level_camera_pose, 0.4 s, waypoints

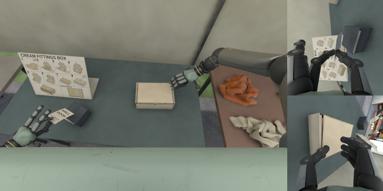R 196 662 447, -72 67 -19, -65 -74 -17, 30, tips 0 -25 145, 23 23 147, 0 23 146, -23 23 147. L -479 630 215, 44 35 82, -18 94 -30, 0, tips 0 8 144, 23 -83 143, 0 -5 146, -23 -86 142. Base. Head 0 60. Camera 1613, 0 87 50, 100 0 0
R549665362428567481435426483030t500500500i500500500m500500500r500500500 L380657304544535582482594470000t500500500i500500500m500500500r500500500 B500500500 E500500

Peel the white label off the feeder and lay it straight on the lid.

L384657305544535583483594470000t500492496m500516491r500499500
